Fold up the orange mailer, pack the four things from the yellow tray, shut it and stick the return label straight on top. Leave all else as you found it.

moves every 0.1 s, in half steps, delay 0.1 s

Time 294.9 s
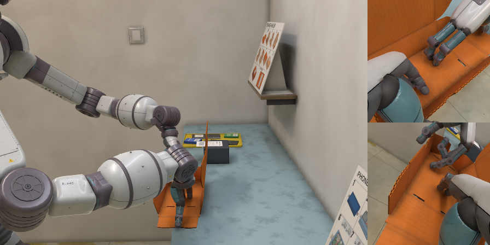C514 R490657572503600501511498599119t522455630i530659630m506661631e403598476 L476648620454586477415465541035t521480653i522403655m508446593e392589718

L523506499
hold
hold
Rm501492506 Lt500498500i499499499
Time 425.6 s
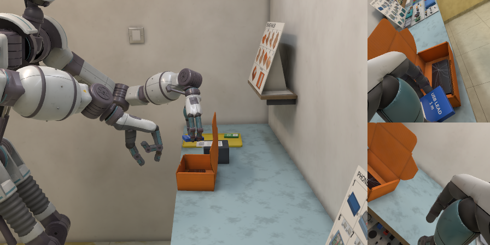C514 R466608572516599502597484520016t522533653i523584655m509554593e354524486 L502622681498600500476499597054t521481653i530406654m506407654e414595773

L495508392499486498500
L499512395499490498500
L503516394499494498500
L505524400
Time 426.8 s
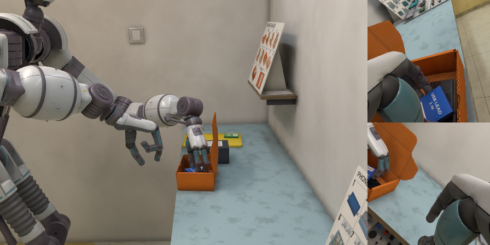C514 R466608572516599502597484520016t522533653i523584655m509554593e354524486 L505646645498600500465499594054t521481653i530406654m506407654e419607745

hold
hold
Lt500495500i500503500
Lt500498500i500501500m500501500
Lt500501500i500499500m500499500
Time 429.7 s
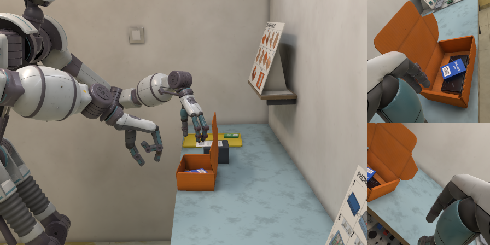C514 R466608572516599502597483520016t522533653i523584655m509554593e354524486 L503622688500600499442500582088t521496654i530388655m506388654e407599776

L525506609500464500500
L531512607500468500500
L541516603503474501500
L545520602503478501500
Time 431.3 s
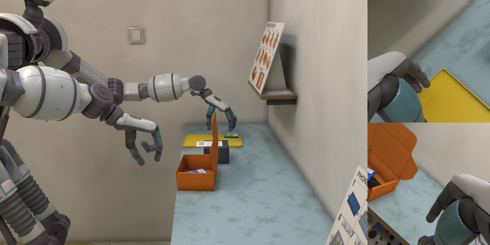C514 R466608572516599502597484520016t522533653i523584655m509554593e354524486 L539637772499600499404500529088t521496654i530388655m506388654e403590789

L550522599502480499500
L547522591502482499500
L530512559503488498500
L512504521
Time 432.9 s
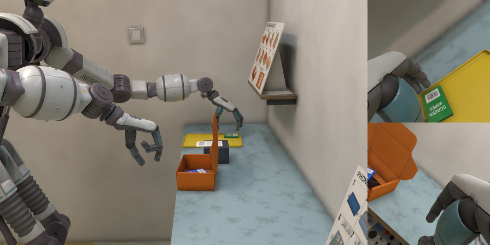C514 R466608572516599502597484520016t522533653i523584655m509554593e354524486 L549644792500600500401500515088t521496654i530388655m506388654e413585784

L494522499
L500512500
hold
hold
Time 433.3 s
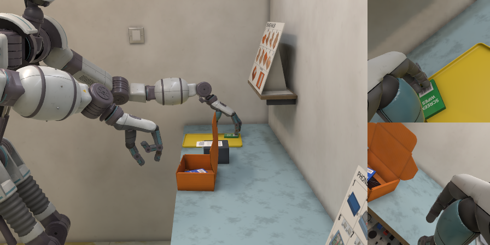C514 R466608572516599502597484520016t522533653i523584655m509554593e354524486 L548648792500600500401500515088t521496654i530388655m506388654e411588784

hold
L500502500
hold
Lm501499500
hold
L497502499
L490502500
L483502500m500500501
L480502499
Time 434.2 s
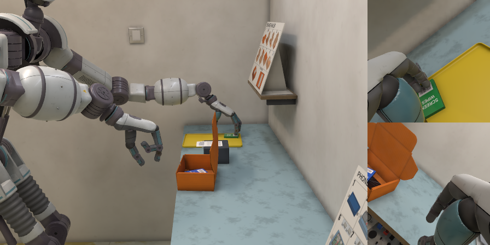C514 R466608572516599502597484520016t522533653i523584655m509554593e354524486 L547648791500600500401500515089t521496654i530388655m506387654e410588784

L480504499
L480504499m500502500
L484504498m500503500
hold
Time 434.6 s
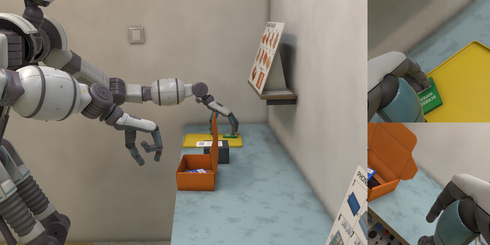C514 R466608572516599502597484520016t522533653i523584655m509554593e354524486 L543648791501600500401501515089t521496654i530388655m506386655e405590787

hold
Lm500502500
hold
L506498501
L514490500
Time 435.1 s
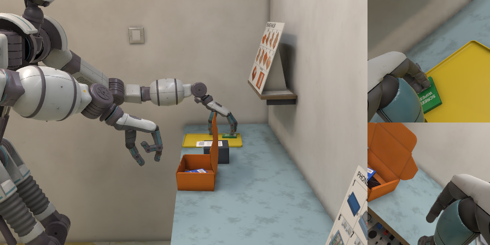C514 R466608572516599502597484520016t522533653i523584655m509554593e354524486 L542648791501600500401501515088t521496654i530388655m506388654e404590787

L530488499
L547494497498500501500m500499500
L542508498
L522516497
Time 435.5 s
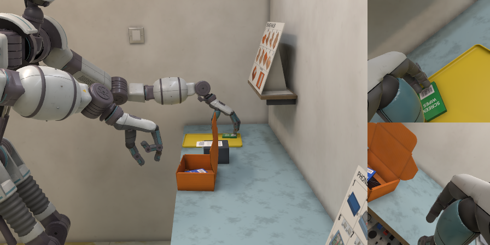C514 R466608572516599502597484520016t522533653i523584655m509554593e354524486 L547647791500600499401500515088t521496654i530388655m506389655e411588784

L501520502
L492518503
L491512501
hold
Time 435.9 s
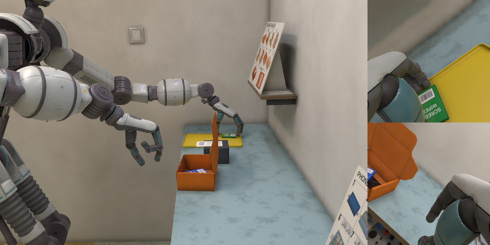C514 R466608572516599502597484520016t522533653i523584655m509554593e354524486 L550650791499600499401500515088t521496654i530388655m506388655e414587781

hold
L500504500
hold
Lt500498500i500504500m500504500
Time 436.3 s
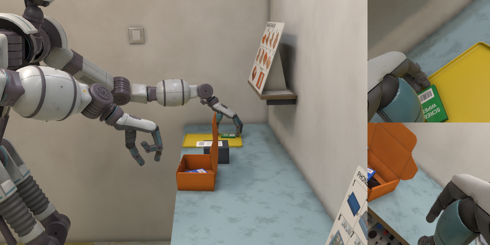C514 R466608572516599502597484520016t522533653i523584655m509554593e354524486 L549651791500600499401500515088t521496654i530388655m506388654e413588782

Lt500496500i500505500m500505500
Li500505500
Lt500496500i500505500m500505500
Lt500496500i500505500m500505500
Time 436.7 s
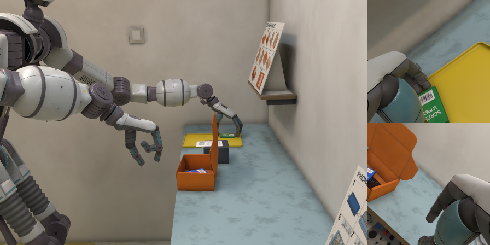C514 R466608572516599502597484520016t522533653i523584655m509554593e354524486 L549651791500600499401500515081t521494653i530393655m506391654e413588782

Lt500496500i500505500m500505500
Lt500496500i500505500m500505500
Lt500496500i500505500m500505500
Lt500501500i500499500m500505500
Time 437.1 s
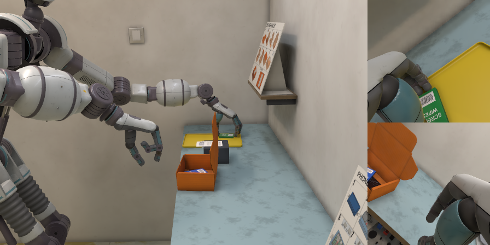C514 R466608572516599502597484520016t522533653i523584655m509554593e354524486 L549651791500600499401500515073t521492653i530399655m506397654e413588782

Lt500499500i500501500m500500501
Lt500494500i500503500
hold
Lm500501500
L500496500t500494500i500504500
L500484500
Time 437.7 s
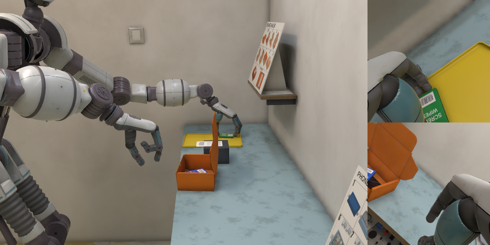C514 R466608572516599502597484520016t522533653i523584655m509554593e354524486 L549651791500600499401500515073t521491653i530399655m506398655e413588782

L501464502
L501442502
L498430497
L492426484502502499500
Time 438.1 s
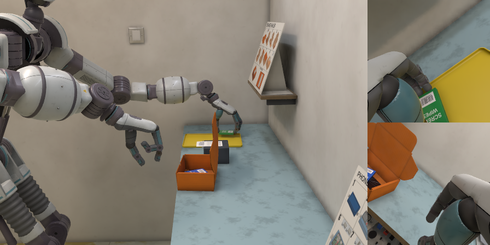C514 R466608572516599502597484520016t522533653i523584655m509554593e354524486 L549644791500600499401500515072t521491653i530399655m506398655e413587784

L482438459502508499500
L466458431501514502500
L455478412499518503500
L451486403498518501500
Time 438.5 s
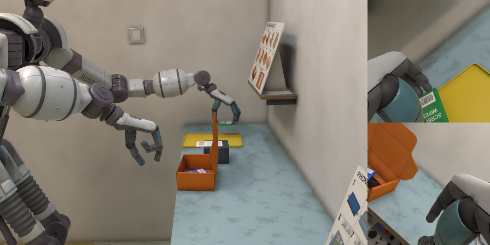C514 R466608572516599502597484520016t522533653i523584655m509554593e354524486 L545632783500600501402500520072t521491653i530399655m506398655e408586788

L450490401498518501500
L450490401498518501500
L451490400498520501500
L451490400498520501500
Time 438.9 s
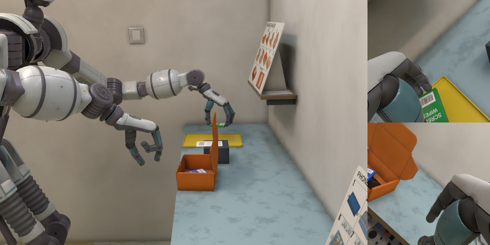C514 R466608572516599502597484520016t522533653i523584655m509554593e354524486 L535629763501600501405500532072t521491653i530399655m506398655e401591790

L450492401498520501500
L450490401498520501500e488510501
L450490398498520501500e493508497
L451490400498520504500
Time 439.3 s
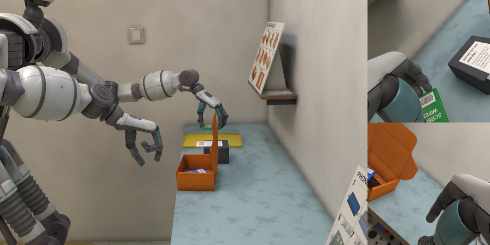C514 R466608572516599502597484520016t522533653i523584655m509554593e354524486 L525626743501600501411501545072t521491653i530399655m506398655e397594790

L450490398498520504500
L451490400498520501500
L451490400498520501500
L453490402498520501500
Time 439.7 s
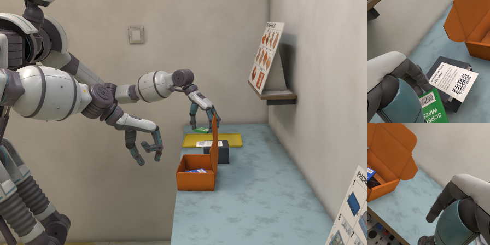C514 R466608572516599502597484520016t522533653i523584655m509554593e354524486 L515624723500600501418500557072t521491653i530399655m506398655e397596788

L456490399498522501500
L463494395498528501500
L473496393500534500500
L480498393500540500500
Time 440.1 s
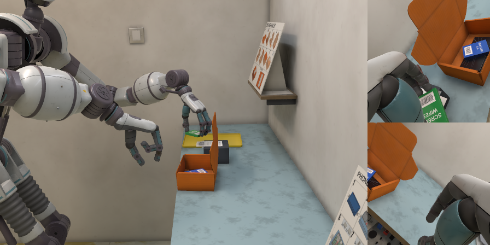C514 R466608572516599502597484520016t522533653i523584655m509554593e354524486 L505622702501600500428500570072t521491653i530399655m506398655e399599783

L485498392499540503500
L488500390499538503500
L492504389498534501500
L495508390497526499500
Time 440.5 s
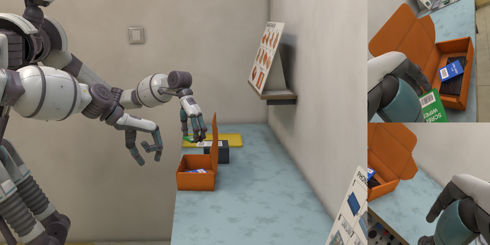C514 R466608572516599502597484520016t522533653i523584655m509554593e355524486 L501622680500600501450499587072t521491653i530399655m506398655e409600772

L499510392500516500500
L501512391500510500500
L509524400t502494500m500502499
L517546418499504498500
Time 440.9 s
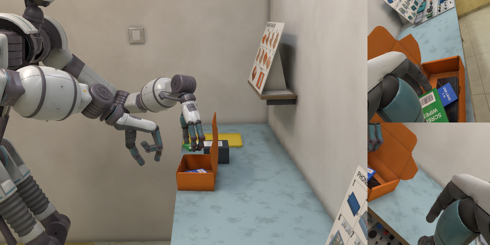C514 R466608572516599502597484520016t522533653i523584655m509554593e355524486 L501624657500600501463499593072t521491653i530399655m506398655e418602757

L521564445
L519570475
L514564495t499495500
L508550504
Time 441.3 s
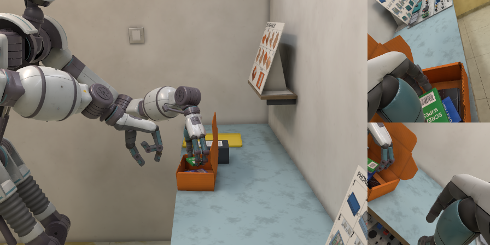C514 R466608572516599502597484520016t522533653i523584655m509554593e354524486 L504636644500600501465499594072t523491653i530399655m506398654e421605746

L501530502
L500514500500500500500
L500504500
hold
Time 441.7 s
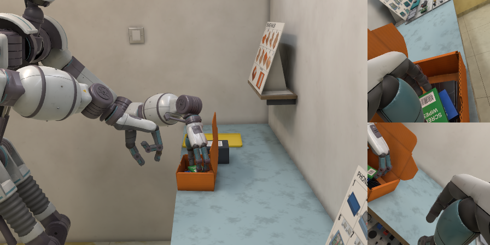C514 R466608572516599502597484520016t522533653i523584655m509554593e354524486 L505643645500600500465500594072t522491653i530399655m506398654e419607745

hold
hold
hold
L498498501
hold
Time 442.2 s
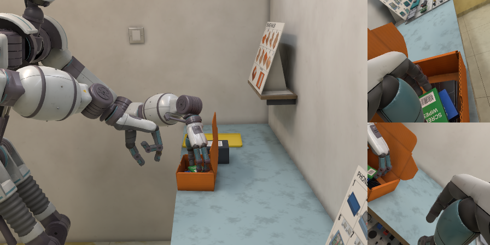C514 R466608572516599502597484520016t522533653i523584655m509554593e354524486 L505643645500600500465500594072t522491653i530399655m506398654e419607745

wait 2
Lt500497500i500502500m500501500
Lt499500500i500501500m500501500
Lt500501500i500499500m500499500
hold
Lt500501500i500498500m500498500
Li500498500m500498500
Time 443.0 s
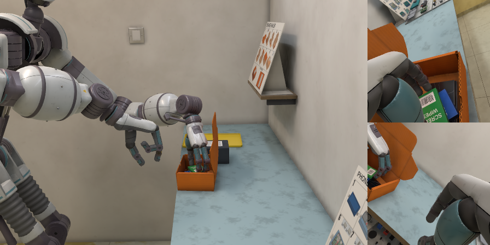C514 R466608572516599502597484520016t522533653i523584655m509554593e354524486 L505643645500600500465500594075t521493653i530398655m506397654e419607746

Lt500504500i500492500m500493500
Lt500506500i500490500m500491500
Lt500504500
Lt500501500
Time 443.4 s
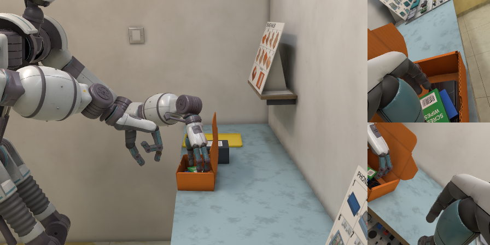C514 R466608572516599502597484520016t522533653i523584655m509554593e354524486 L505643645500600500465500594085t521496653i530391655m506391654e419607746

L497478502498498501500
L495438506496494501500
L492416520487484502500
L487428538476468507500
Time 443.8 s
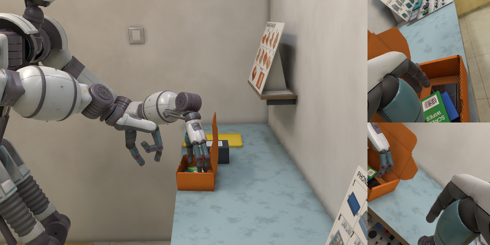C514 R466608572516599502597484520016t522533653i523584655m509554593e354524486 L505637645500600499463501593090t521497653i530387655m506387654e419606747

L485454553466454511500
L488466557462448511500
L490476557461448510500
L494486555461448510500
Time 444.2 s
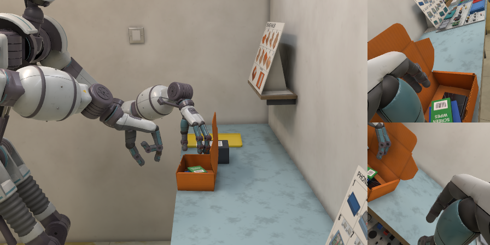C514 R466608572516599502597484520016t522533653i523584655m509554593e354524486 L502625653497597478438516577090t521497653i530387655m506387654e408611755

L499494552461448510500
L503498551461448510500
L506502552462448509500
L508506550462448509500e403554457
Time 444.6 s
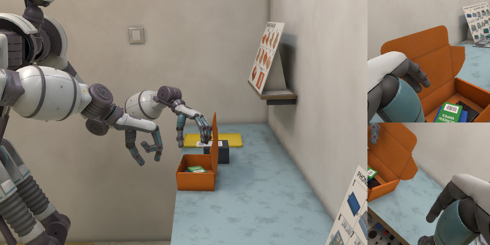C514 R466608572516599502597484520016t522533653i523584655m509554593e354524486 L502622663504587452414527543090t521497653i530387655m506387654e389621758

L508508550461448510500e406556436
L508508548461448510500e410554421
L507508546463446510500
L509508545463446510500e425538411
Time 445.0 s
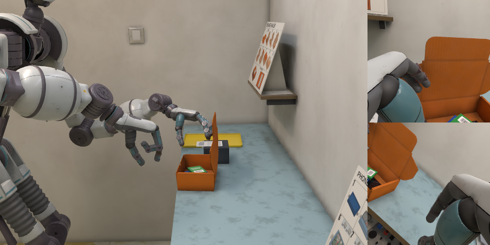C514 R466608572516599502597484520016t522533653i523584655m509554593e354524486 L504622672519572433404527502090t521497653i530387655m506387654e370632747

L507510546463446510500e435524436
L507510546462446509500e444516453
L508508543462446509500e451514449
L508510543462448509500e459514436
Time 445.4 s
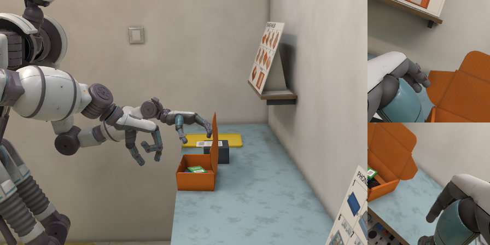C514 R466608572516599502597483520016t522533653i523584655m509554593e354524486 L507622681540556427409514460090t521497653i530387655m506387654e356638734

L507506532471458507500e472510441
L503506515486478505500e485506464
L502500503496492501500e497502485
hold
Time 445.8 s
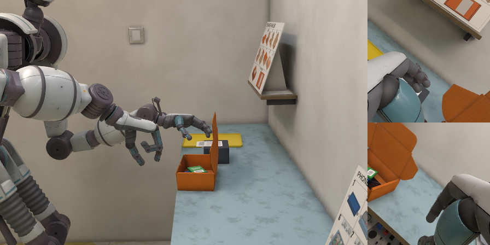C514 R466608572516599502597483520016t522533653i523584655m509554593e354524486 L509622688558544431423500436090t521497653i530387655m506387654e351639725

hold
hold
Rt500498500i500503500m500500501
Rt499489502i500513502m499498511
